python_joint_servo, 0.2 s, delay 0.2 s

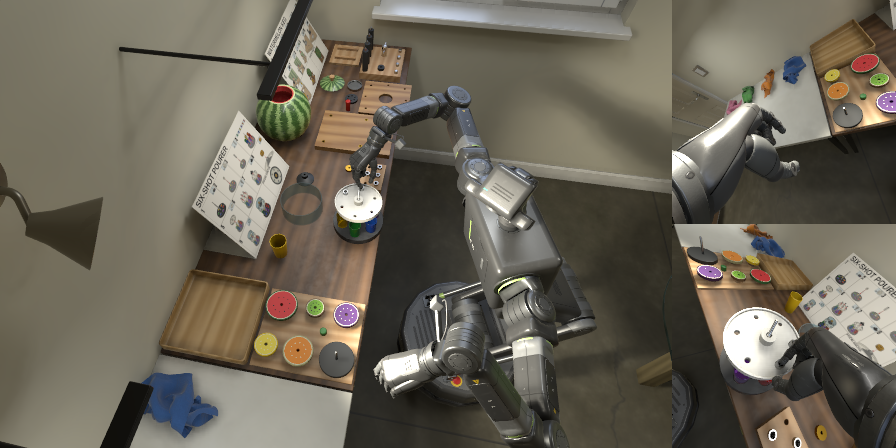R joints 101 97 -72 125 106 -66 11, 384 -333 146, -6 20 -98, 93 37 2, 12, tips 15 27 124, 15 65 125, 7 44 70, -10 40 62, -21 39 58. L joints 127 70 -67 107 90 -103 36, 433 350 320, 0 0 -100, -100 0 0, 33, tips 15 -13 125, 15 -80 126, 6 -43 74, -10 -41 66, -22 -39 59. Torso joints 174. Base. Camera 567 596 1314, -5 -55 -83, -99 13 -3
right.servo_j([1.761, 1.690, -1.264, 2.181, 1.844, -1.143, 0.199])
right.gripper.move(0.012)
right.move_thumb(0.015, 0.027, 0.124)
right.move_index(0.015, 0.065, 0.125)
right.move_middle(0.007, 0.044, 0.070)
right.move_ring(-0.010, 0.040, 0.062)
right.move_little(-0.021, 0.039, 0.058)
left.servo_j([2.211, 1.220, -1.171, 1.871, 1.578, -1.803, 0.636])
left.gripper.move(0.033)
left.move_thumb(0.015, -0.013, 0.125)
left.move_index(0.015, -0.080, 0.126)
left.move_middle(0.006, -0.043, 0.074)
left.move_ring(-0.010, -0.041, 0.066)
left.move_little(-0.022, -0.039, 0.059)
torso.move(0.174)
base.move(0.000, 0.000, 0.000)

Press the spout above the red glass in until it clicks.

right.servo_j([1.737, 1.695, -1.289, 2.188, 1.832, -1.120, 0.185])
right.gripper.move(0.013)
right.move_thumb(0.014, 0.027, 0.124)
right.move_index(0.015, 0.067, 0.126)
right.move_middle(0.007, 0.044, 0.074)
right.move_ring(-0.010, 0.040, 0.064)
right.move_little(-0.022, 0.039, 0.058)
left.servo_j([2.213, 1.216, -1.171, 1.869, 1.577, -1.805, 0.637])
left.gripper.move(0.034)
left.move_index(0.015, -0.079, 0.126)
left.move_ring(-0.010, -0.040, 0.065)
left.move_little(-0.021, -0.039, 0.059)
